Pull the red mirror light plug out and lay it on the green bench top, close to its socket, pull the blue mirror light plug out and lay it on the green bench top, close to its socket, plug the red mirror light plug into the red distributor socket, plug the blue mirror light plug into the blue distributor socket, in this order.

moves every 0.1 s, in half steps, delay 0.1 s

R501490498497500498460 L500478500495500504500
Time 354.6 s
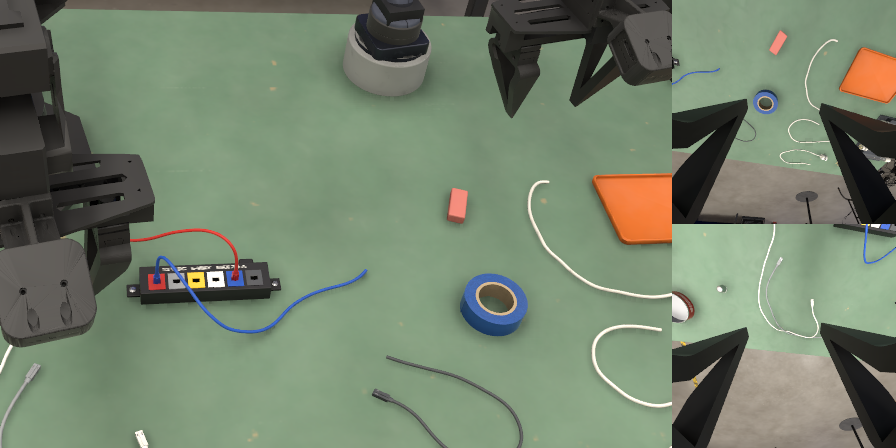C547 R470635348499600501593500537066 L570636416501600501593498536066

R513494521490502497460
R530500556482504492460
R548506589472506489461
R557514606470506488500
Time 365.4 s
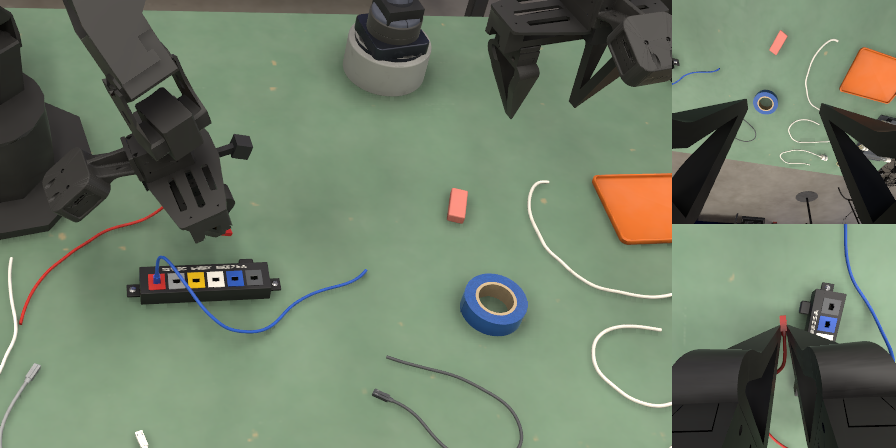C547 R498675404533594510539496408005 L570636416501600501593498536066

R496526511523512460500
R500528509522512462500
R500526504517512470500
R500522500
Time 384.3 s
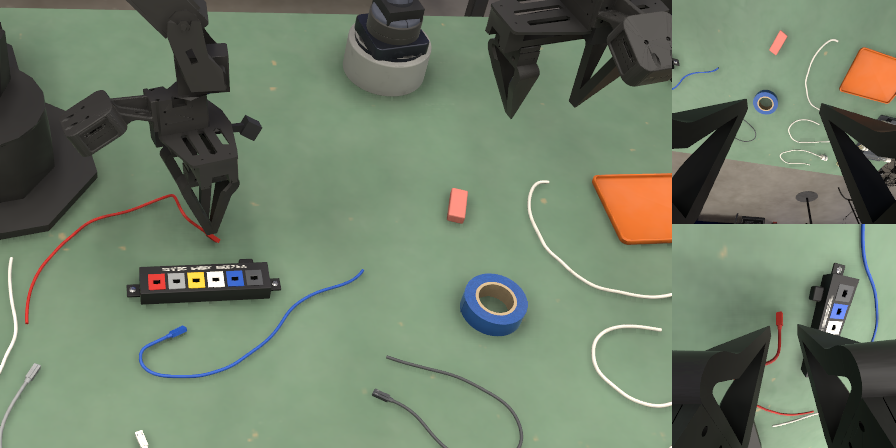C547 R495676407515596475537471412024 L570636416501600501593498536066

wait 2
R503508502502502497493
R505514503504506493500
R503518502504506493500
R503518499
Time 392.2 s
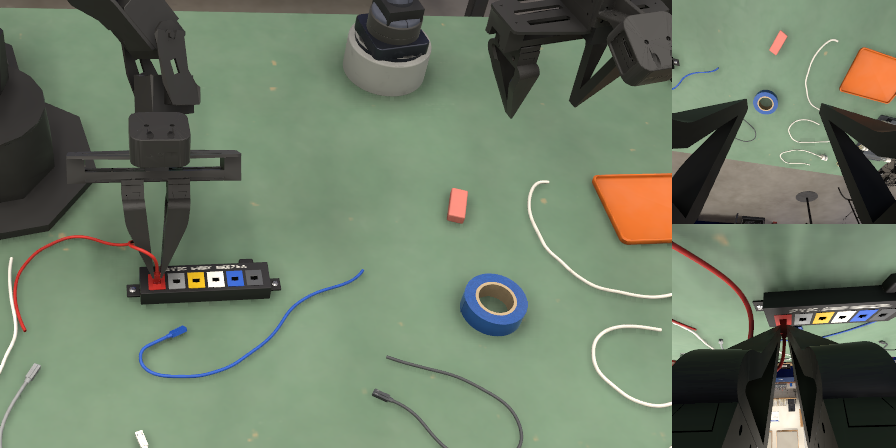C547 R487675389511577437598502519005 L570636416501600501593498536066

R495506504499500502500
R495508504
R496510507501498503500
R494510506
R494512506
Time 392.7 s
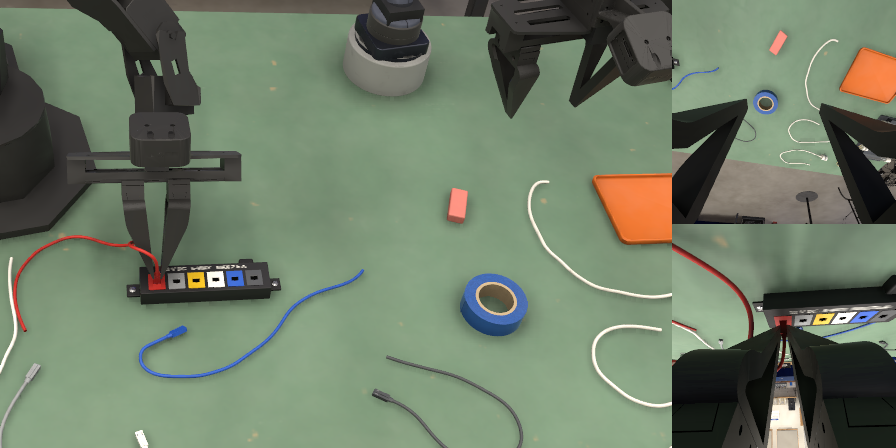C547 R487675389511577437598502519005 L570636416501600501593498536066

R493512508
R493514508503500502500
R491514508
R491514508
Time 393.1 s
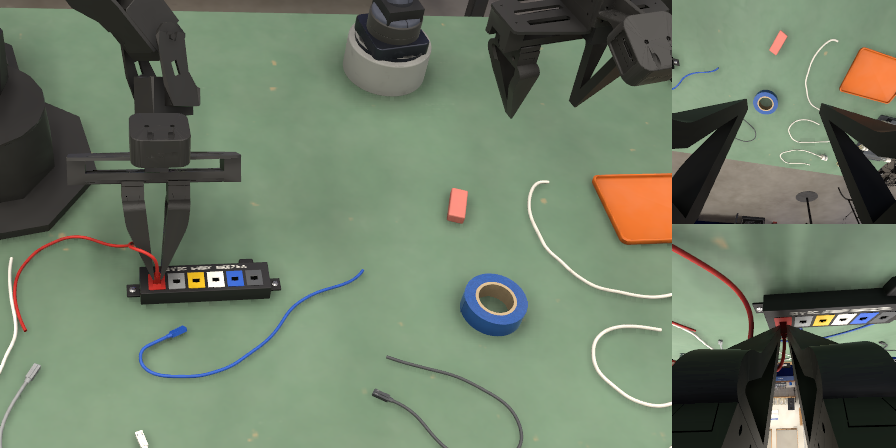C547 R486676390511577437598502519005 L570636416501600501593498536066

R492512507
hold
hold
hold
hold
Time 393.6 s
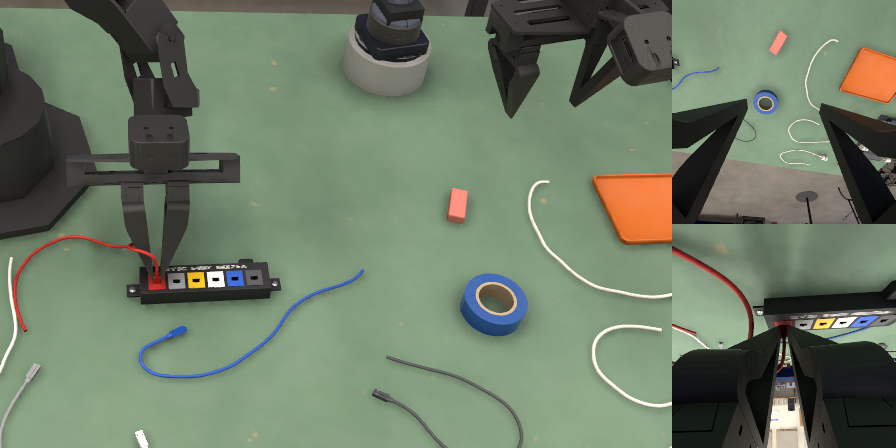C547 R486676390511577437598502519005 L570636416501600501593498536066

hold
hold
R495506504502500501500
R497502501500500500510
R497500501500500500508
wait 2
R498498499
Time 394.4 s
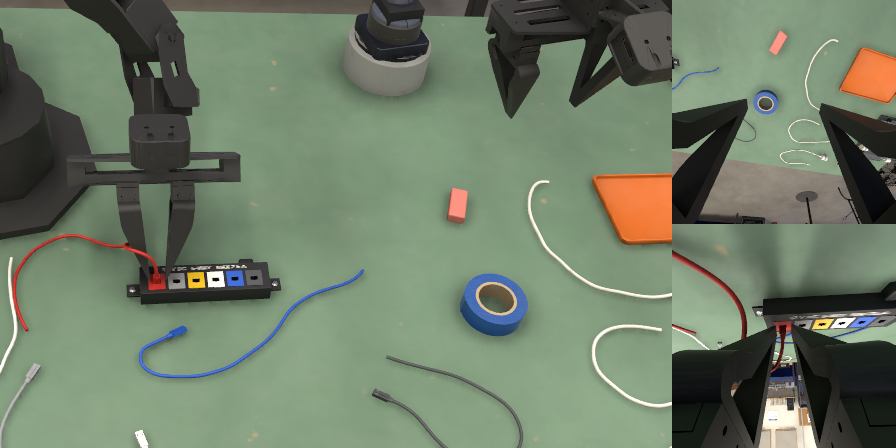C547 R487676390512577437598502520014 L570636416501600501593498536066

R504488498500502496500
R510476494499502493500
R513470493500502491500
R514468492502502492500
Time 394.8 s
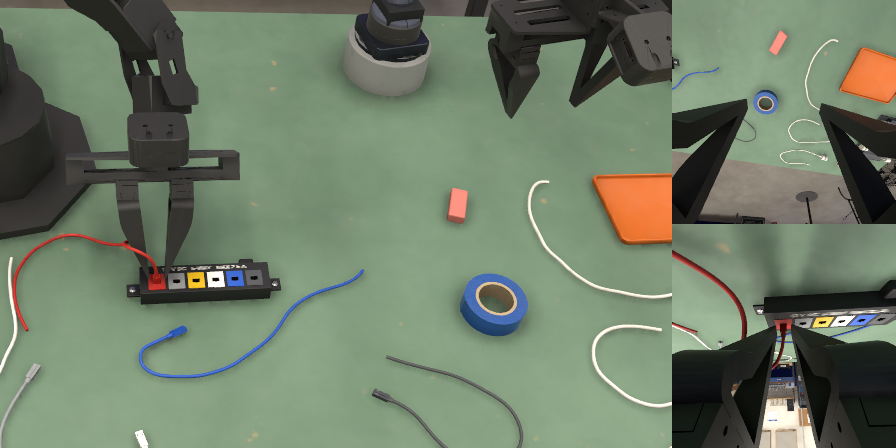C547 R486675390512577437598501520013 L570636416501600501593498536066

R513472493
R513474493503502495500
hold
hold
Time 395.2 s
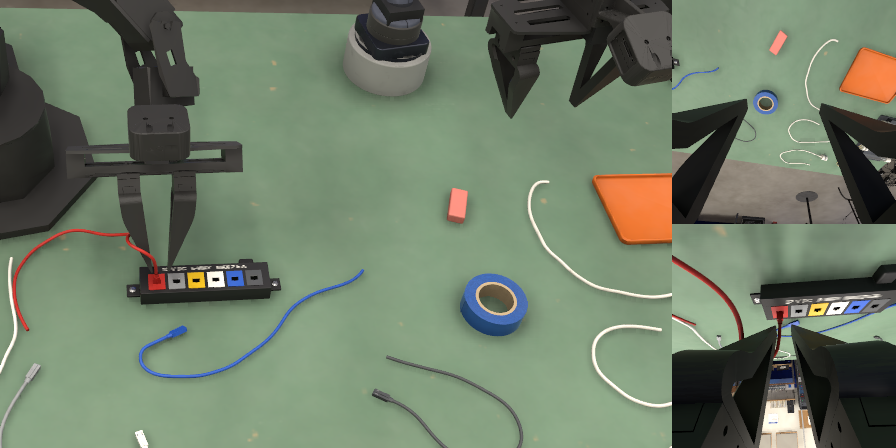C547 R487672389513578439598500520013 L570636416501600501593498536066

hold
hold
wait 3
R505496496498502499493
R500502496500502504500
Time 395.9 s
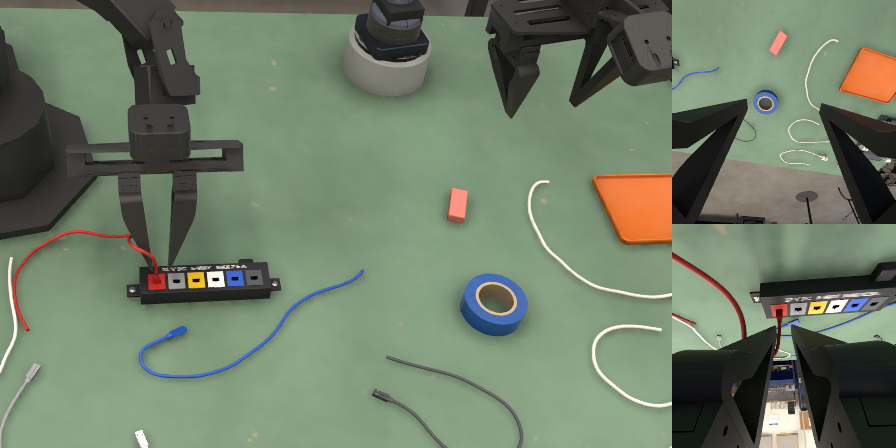C547 R487672389513578439598500520013 L570636416501600501593498536066

R498504495
R500502496498502503500
R499502497499502502500
R498506499
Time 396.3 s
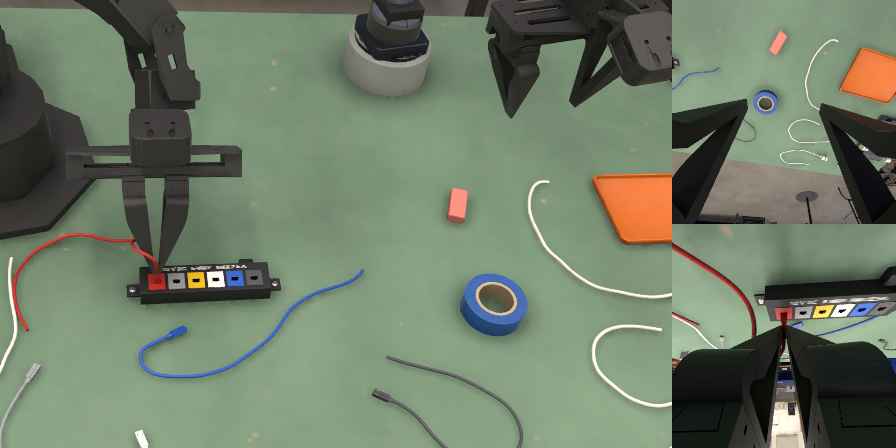C547 R486673389510578439598502519003 L570636416501600501593498536066

R498508499
R496508500
R493510501501502503500
R492512502502502504500
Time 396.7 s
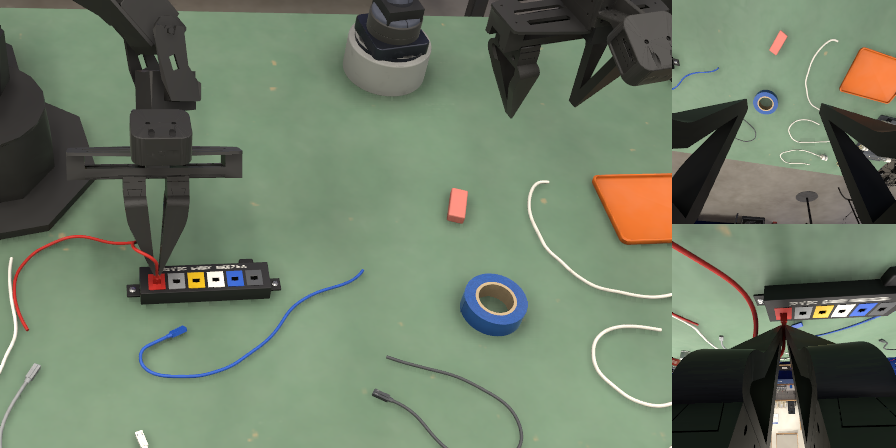C547 R486673389510578438598502519003 L570636416501600501593498536066

hold
R489514503504502505500
R488516505
R486518504
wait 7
R492510502502502504500
R497504501501500503513
R497502501
hold
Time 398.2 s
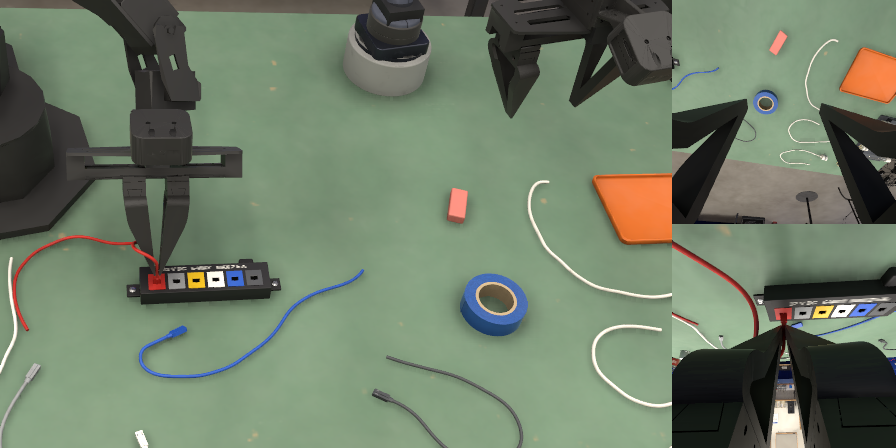C547 R486673389509578438598503519008 L570636416501600501593498536066

hold
R507500504
R512488511501500494500
R515474522499500490500
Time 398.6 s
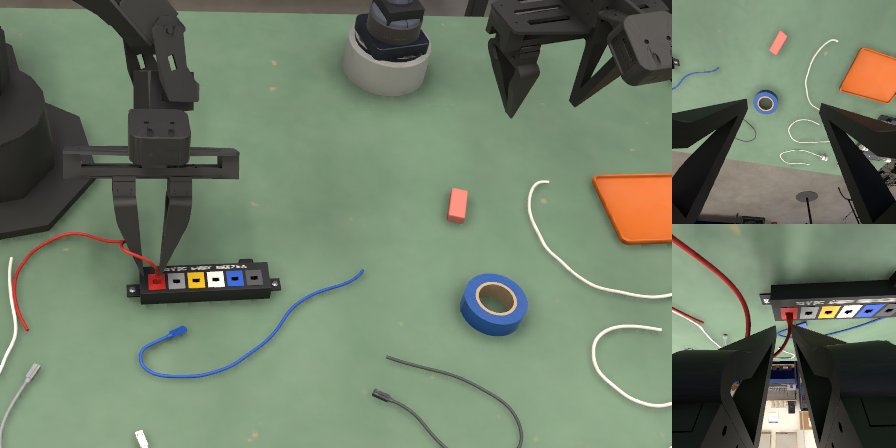C547 R485673389508578438598505519014 L570636416501600501593498536066

R516468532500498488500
R512464532
R508474523
hold
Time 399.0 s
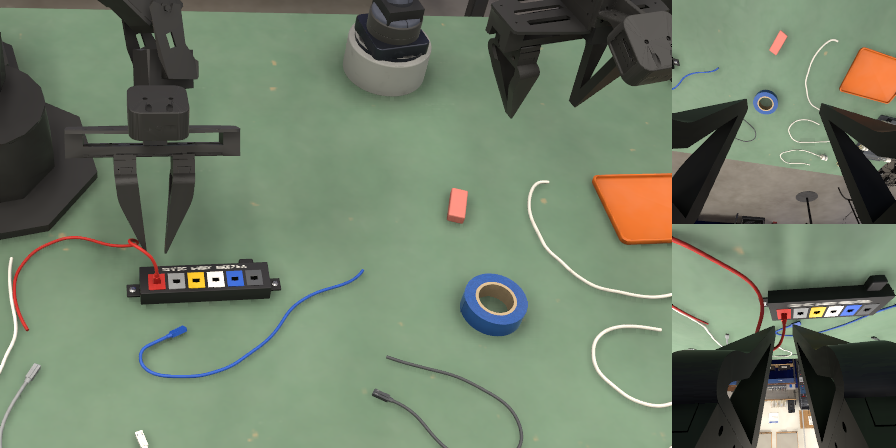C547 R486670393511578438598501519016 L570636416501600501593498536066

hold
R511488501
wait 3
R514478499512508495508
R518470496523516497500
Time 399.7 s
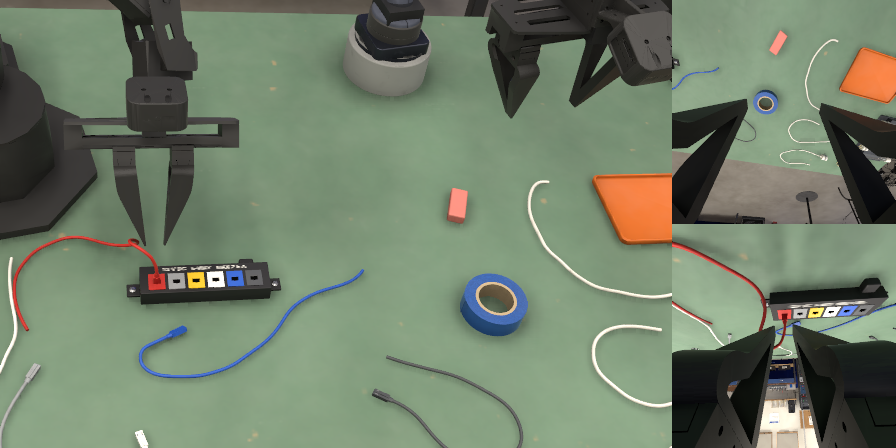C547 R485669394511578438598501519016 L570636416501600501593498536066

R519470490531524497500
R520476489536528497500
R521482487540528495500
R522484485541528493500
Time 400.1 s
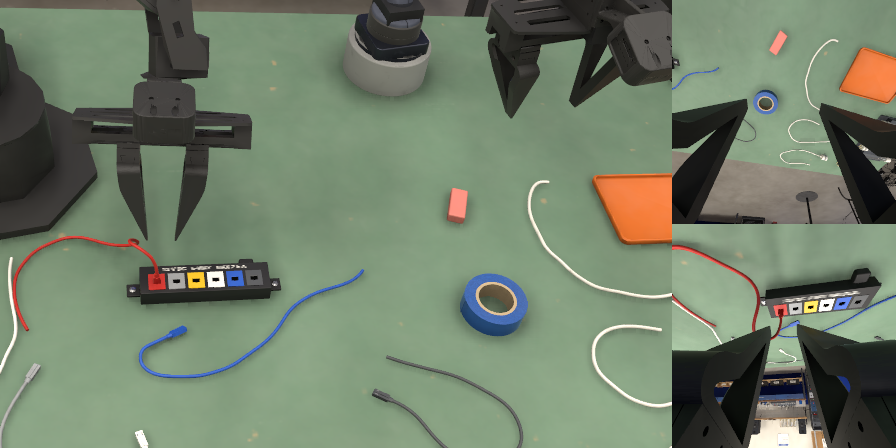C547 R487666393504588452600501509024 L570636416501600501593498536066

R521484480540530490500
R522486478539530488500
R520488477537530487500
R517490478537530484500
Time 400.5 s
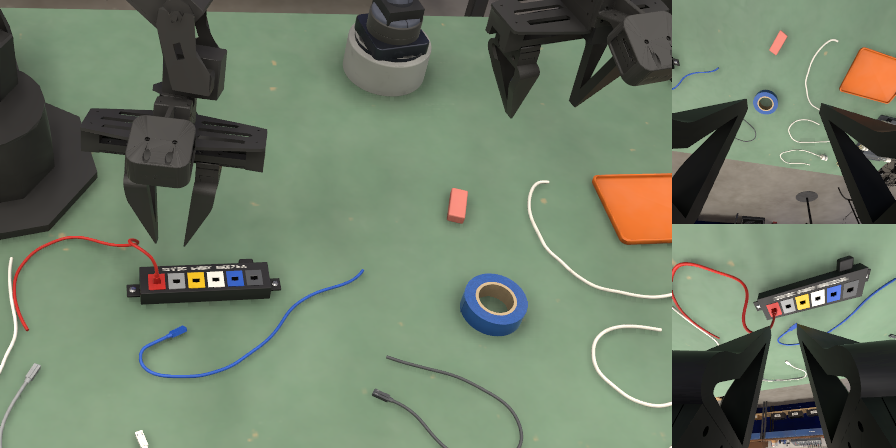C547 R489665391500595470600498496024 L570636416501600501593498536066

R517490478537530484500
R516492477535530483500
R516494477536530481500
R513496477534530480500
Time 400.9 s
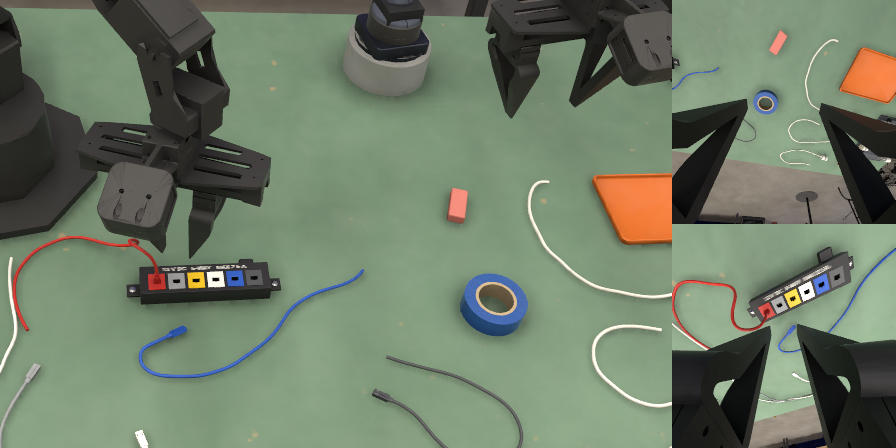C547 R490665388504599491598494479024 L570636416501600501593498536066

R511498476532530479500
R510500478532530477500
R508502477532528477500
R508504477532528477500
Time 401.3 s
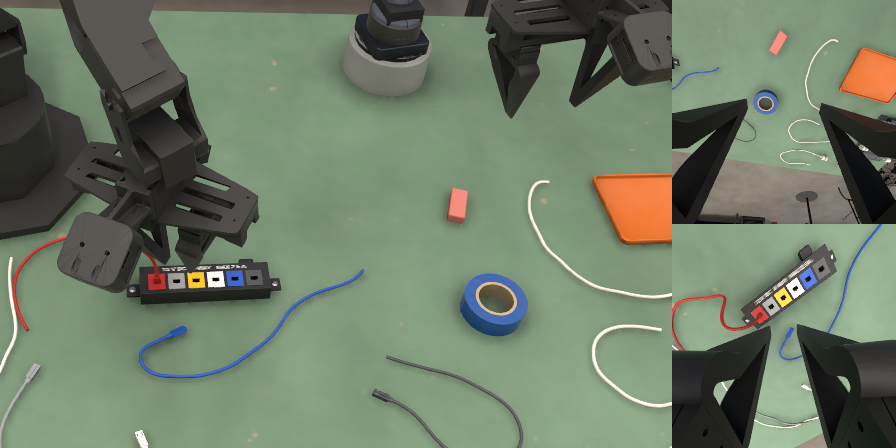C547 R491667385515598511591490461024 L570636416501600501593498536066

R505506480532530477500
R502508485530530476500
R502510485529532473500
R501514487529532473500
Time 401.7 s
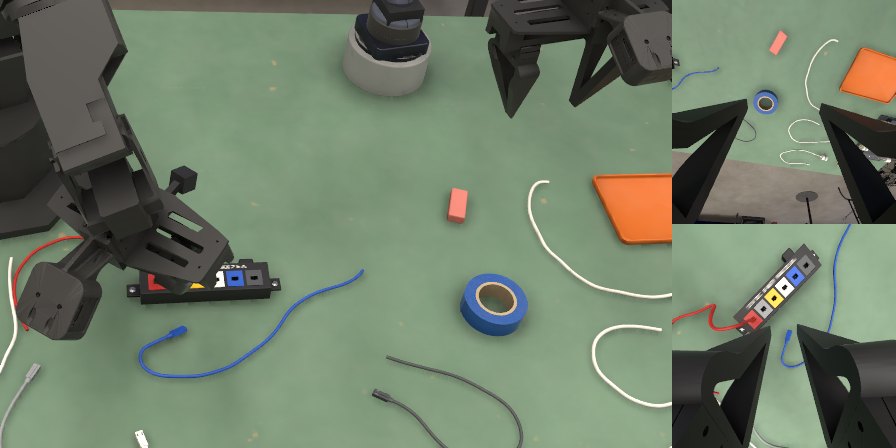C547 R491668383528593523584488447024 L570636416501600501593498536066

R500518488529532473500
R501522487529530473500
R501532489526530474500
R502542492523528476500
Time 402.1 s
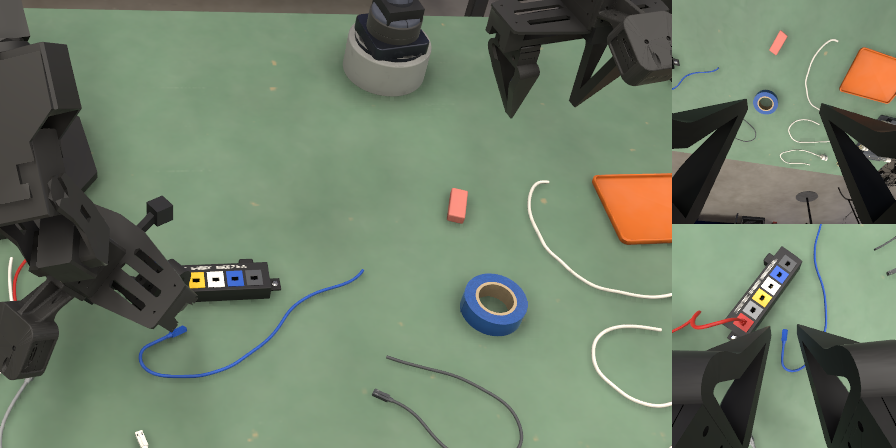C547 R491672380547582532571486431024 L570636416501600501593498536066

R502534497514520483500
R502520497
hold
R501502498501504498500
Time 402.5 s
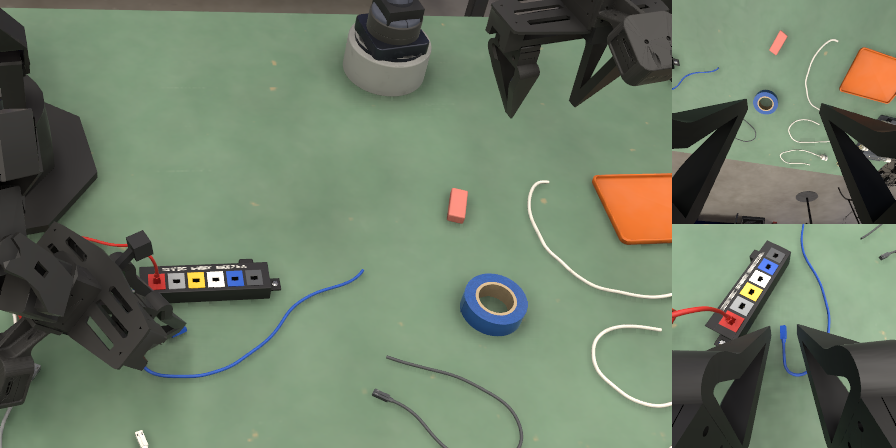C547 R491677380558575533562486423024 L570636416501600501593498536066

hold
hold
hold
R502500497491504492493
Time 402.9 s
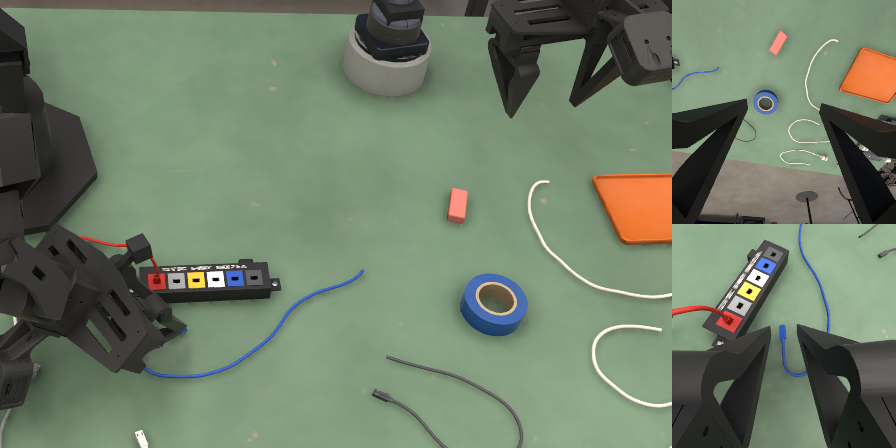C547 R491678380558575533562486422024 L570636416501600501593498536066

R503502495482506487500
R502508497
R501512498492508493500
R501512498
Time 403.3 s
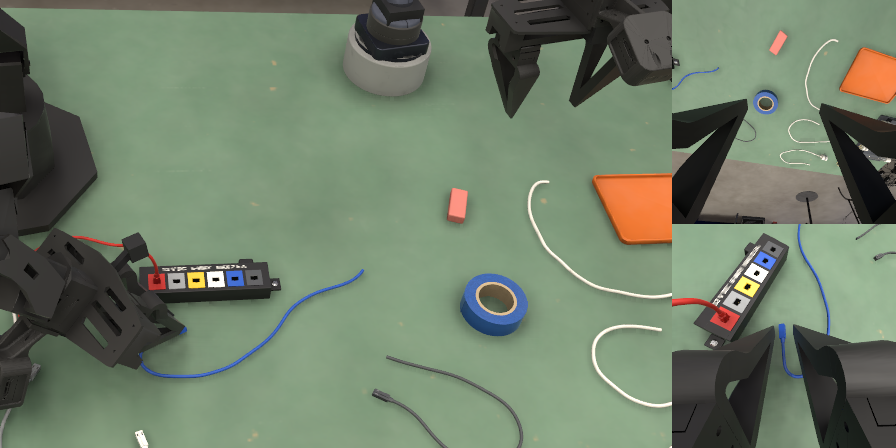C547 R491679380562574527560478423017 L570636416501600501593498536066

R500514500
hold
R498506499
hold
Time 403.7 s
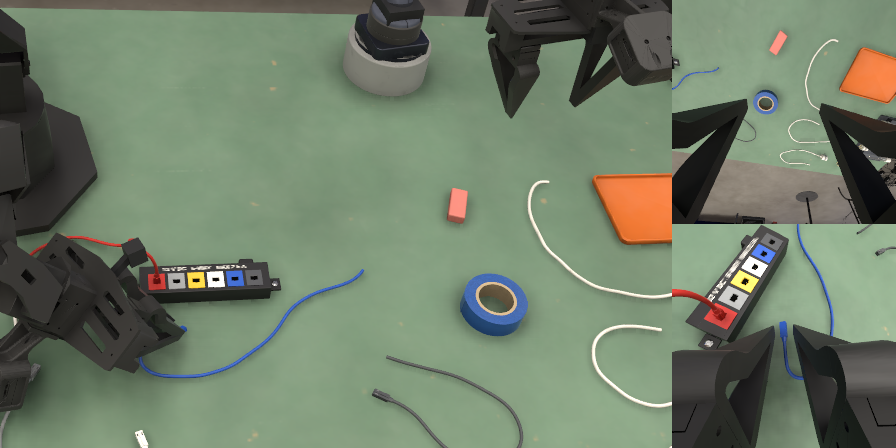C547 R491681380563573526558478422017 L570636416501600501593498536066

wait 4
R498504499500500500493
R498506499500500500483
hold
hold
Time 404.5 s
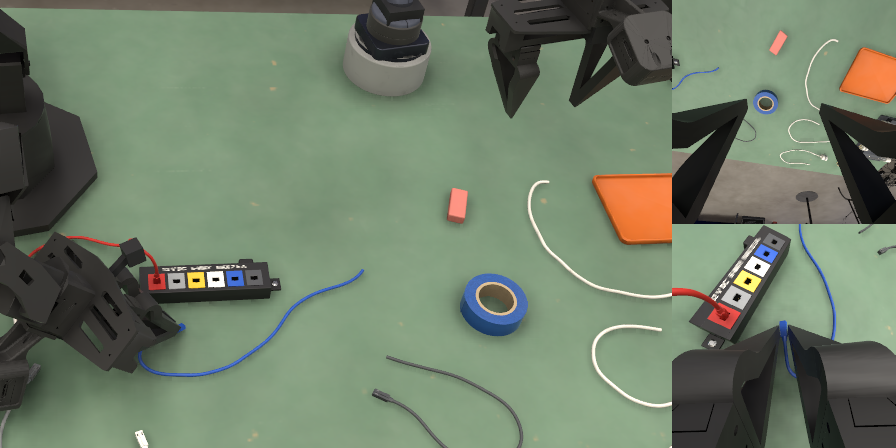C547 R491681380563573527558479422006 L570636416501600501593498536066

hold
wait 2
R509476489486492508500
R518452485475484516500
R522438485468476521500
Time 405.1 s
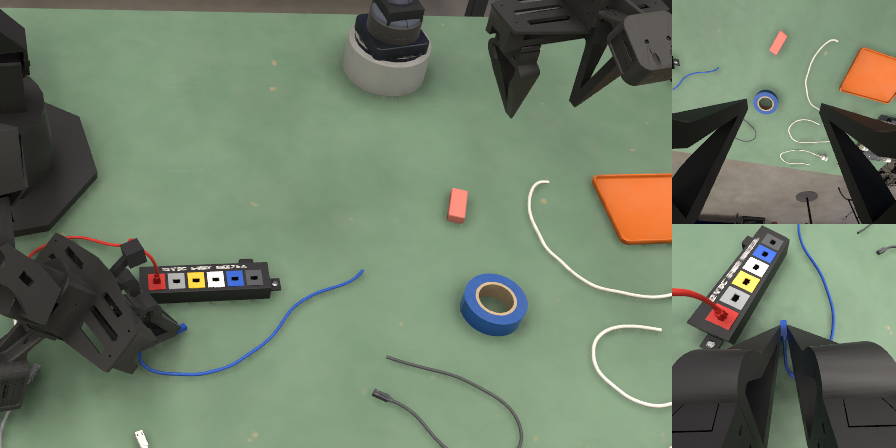C547 R491681380561574527559480422005 L570636416501600501593498536066

R523438488462472522500
R519450495464472523500
R519460499464472523500
R520466502464472523500
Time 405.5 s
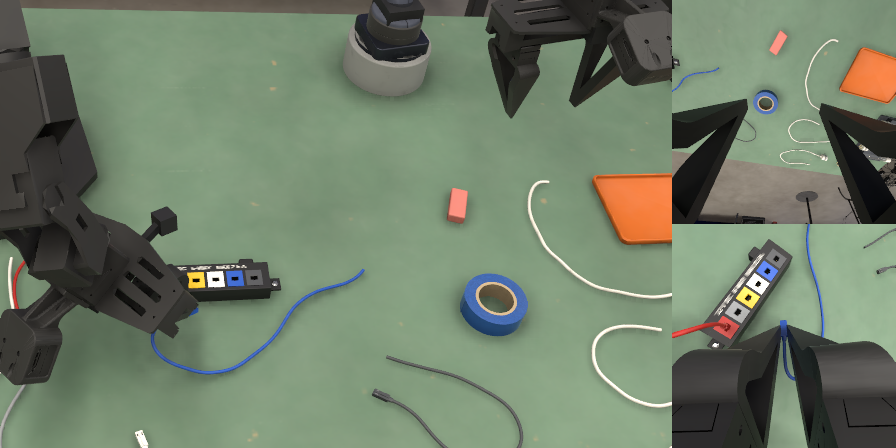C547 R494674380548585523571478433005 L570636416501600501593498536066

R520470502462472522500
R520472502462472522500
R521472500461472520500
R521474503460472519500
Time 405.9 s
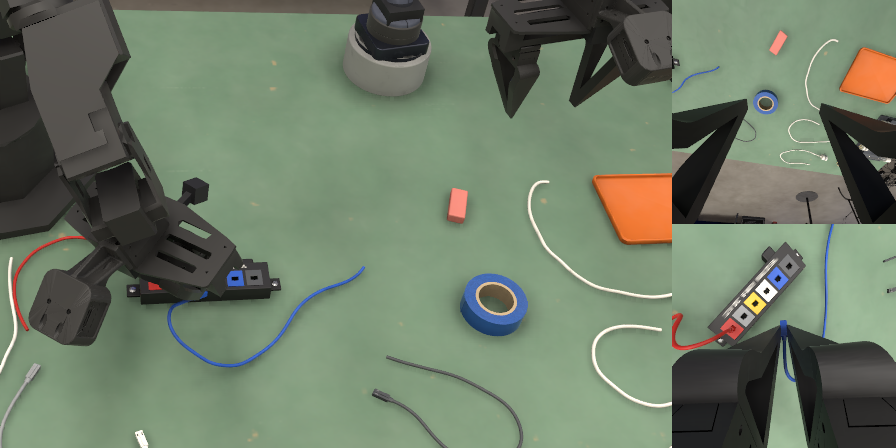C547 R496671383530595513584480450005 L570636416501600501593498536066

R521474503460472519500
R519478506460472519500
R517482510461472517500
R517482510460472514500
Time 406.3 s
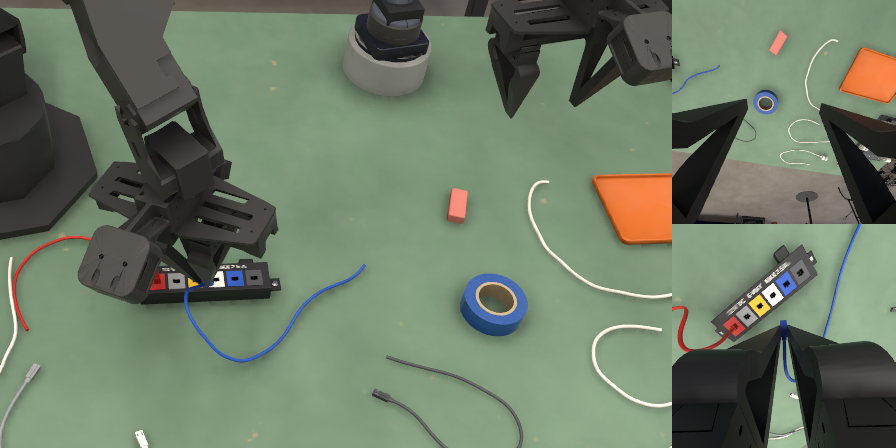C547 R497670386516599498593484466005 L570636416501600501593498536066

R517482510460472514500
R514488512461474517500
R511492513461474517500
R508496514460474519500
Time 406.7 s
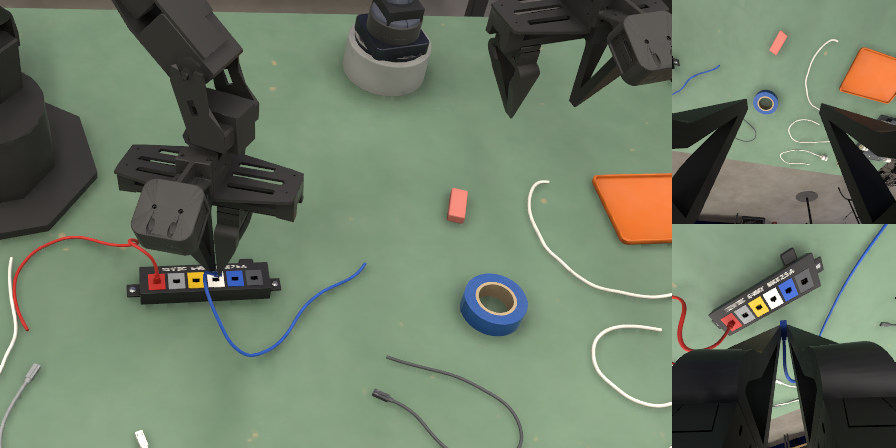C547 R500669388508597479598488482005 L570636416501600501593498536066

R508502514460472519500
R509502512458474518500
R509500512457474515500
R510498510457474510500
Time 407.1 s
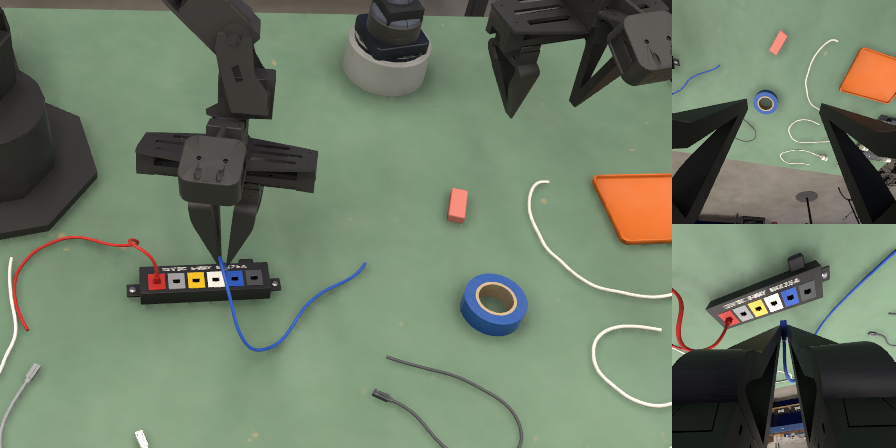C547 R501669390503592461600494495005 L570636416501600501593498536066

R513496510456474509500
R511500509457474508500
R509506508458476506500
R507516504463478504500
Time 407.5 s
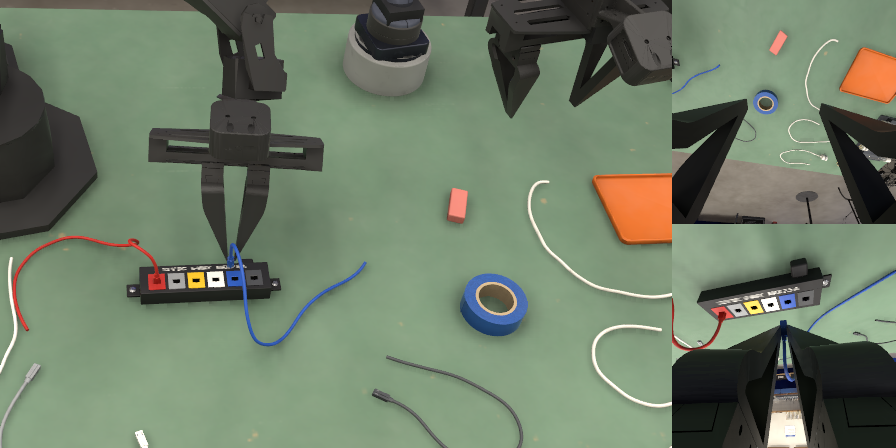C547 R503670392506579439600500510005 L570636416501600501593498536066

R503522502471482502500
R503518499481486501500
hold
hold
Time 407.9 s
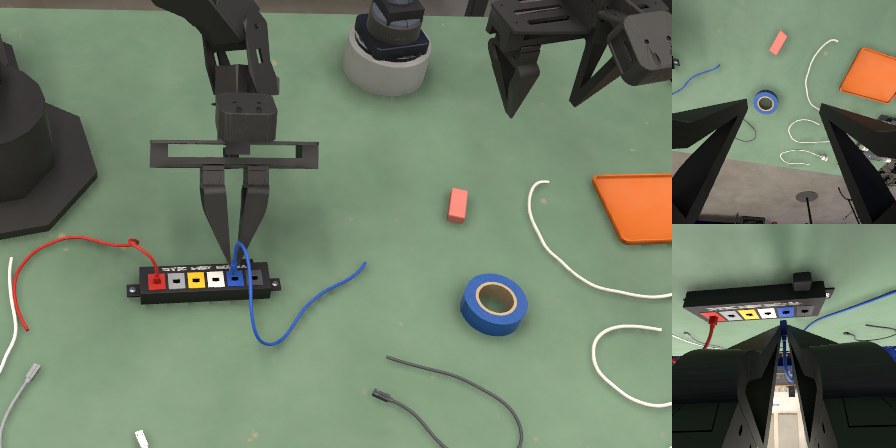C547 R503673393510570429599502517005 L570636416501600501593498536066

R500500500497498501500
hold
hold
hold
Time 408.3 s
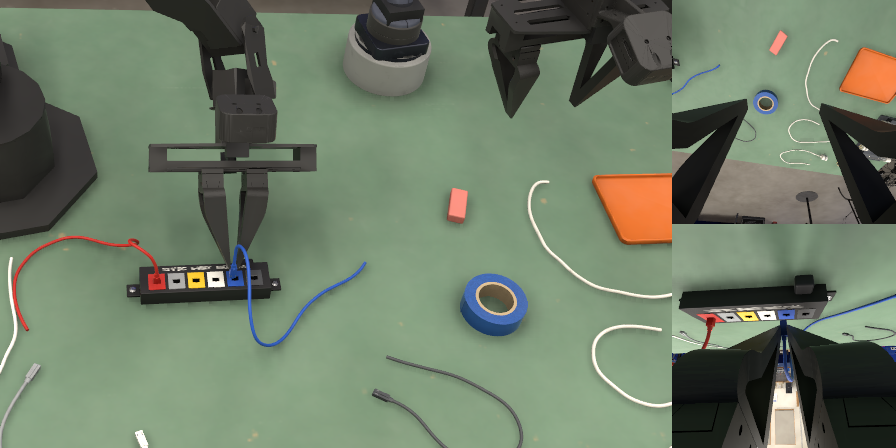C547 R504673393511569428598503518005 L570636416501600501593499536066

R503498502498498499500
R505500503499498497500
R507500504
hold
R505500503
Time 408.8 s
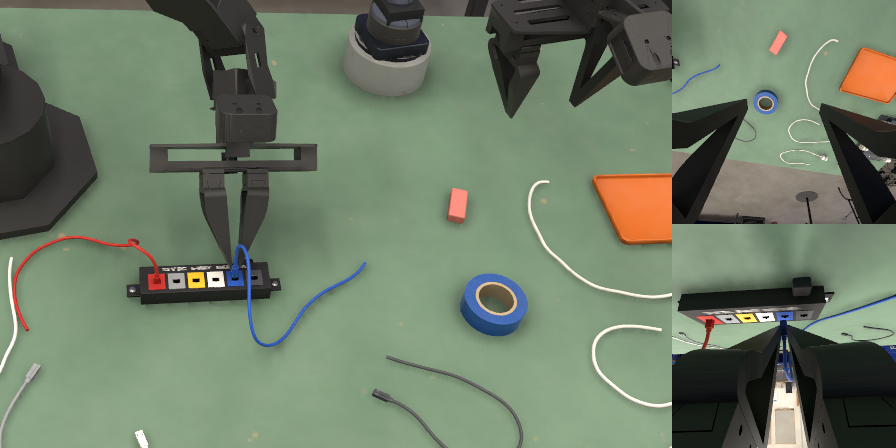C547 R504673393512569428598503518005 L570636416501600501593499536066

R503500502
R503500502
hold
R503500502
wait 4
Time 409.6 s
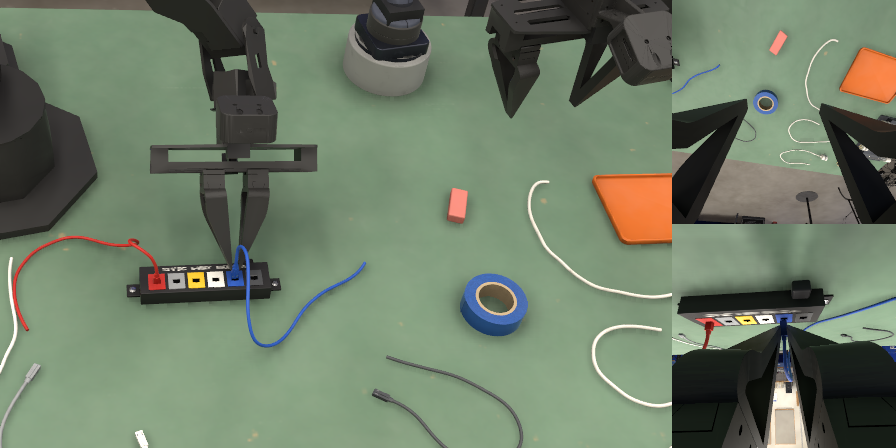C547 R504674393512569428598502519005 L570636416501600501593499536066

hold
R503500502499498497500
R503502502
R502504501
R502504501
R501506503
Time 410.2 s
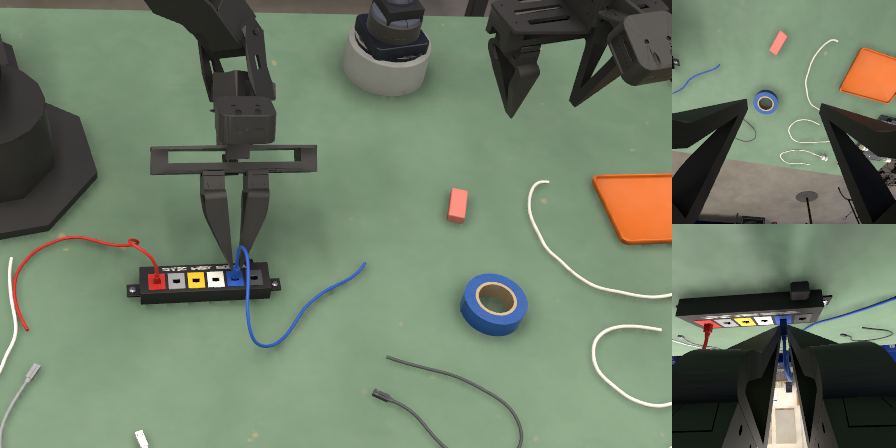C547 R504674393513568428598501519005 L570636416501600501593499536066

R501506503
R499506502502498501500
hold
hold
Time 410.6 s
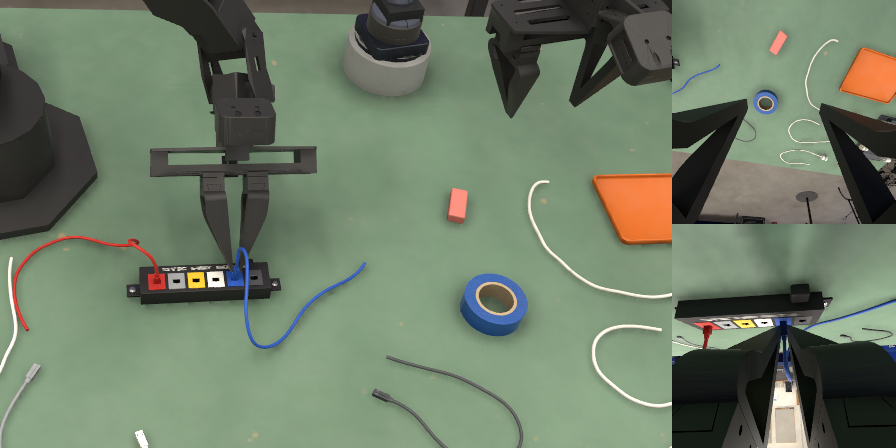C547 R504675393513568428598502519005 L570636416501600501593499536066

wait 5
R498504503
R497506505500500500500
hold
R495508504501498503500
R495510504
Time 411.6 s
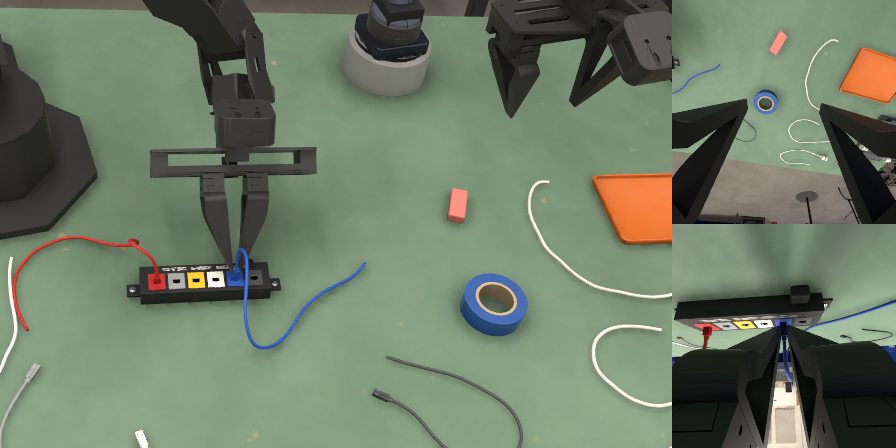C547 R504675393513568428598501519005 L570636416501600501593499536066

R494510506
R494512506
R494512506
R494514506503500502500
